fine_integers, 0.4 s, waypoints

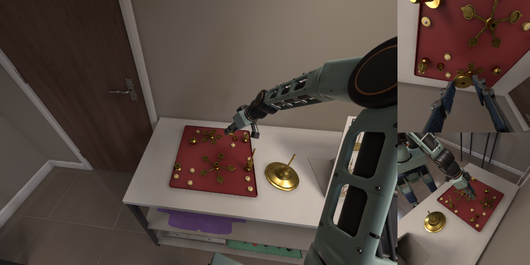R 606 244 164, 31 40 -86, -79 61 0, 43. Camera -4 166 727, 66 27 -70, 38 -93 0
60639,24433,16400,-11661,23776,3115,4314

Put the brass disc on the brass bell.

57670,9711,20105,-9824,24516,2656,3449
